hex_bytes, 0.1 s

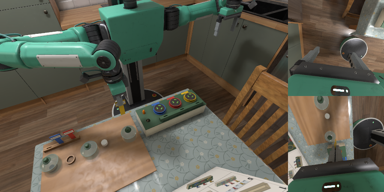R -123 422 392, 0 100 0, -40 0 92, 2. L 433 350 834, 1 100 0, -91 1 -42, 110. Camera 635, -4 71 70, 100 6 0

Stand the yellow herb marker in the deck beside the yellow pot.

6D77D17F9800800800FFF8007FC802800800800000
